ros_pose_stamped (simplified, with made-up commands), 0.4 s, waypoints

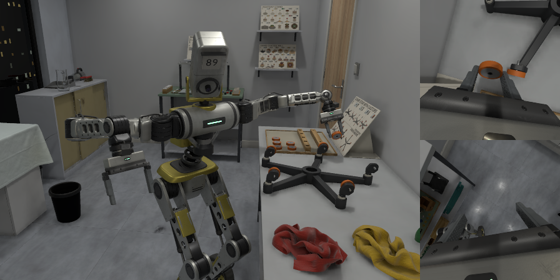R 317 -470 183, 37 0 -93, 0 -100 0, 110. L 266 680 147, 50 -15 -85, -65 -71 -26, 49. Base. Camera 1140 -818 634, -75 58 -31, 61 79 0
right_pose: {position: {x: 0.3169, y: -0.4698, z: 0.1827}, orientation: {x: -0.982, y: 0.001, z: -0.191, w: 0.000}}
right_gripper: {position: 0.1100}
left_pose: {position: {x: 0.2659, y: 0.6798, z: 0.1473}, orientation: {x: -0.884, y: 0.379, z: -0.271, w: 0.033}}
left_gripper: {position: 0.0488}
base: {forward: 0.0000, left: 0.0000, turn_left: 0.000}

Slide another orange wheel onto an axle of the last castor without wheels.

right_pose: {position: {x: 0.3170, y: -0.4698, z: 0.1828}, orientation: {x: -0.982, y: 0.001, z: -0.191, w: 0.000}}
left_pose: {position: {x: 0.4251, y: 0.6295, z: 0.1288}, orientation: {x: -0.774, y: 0.426, z: -0.468, w: 0.024}}
left_gripper: {position: 0.0388}
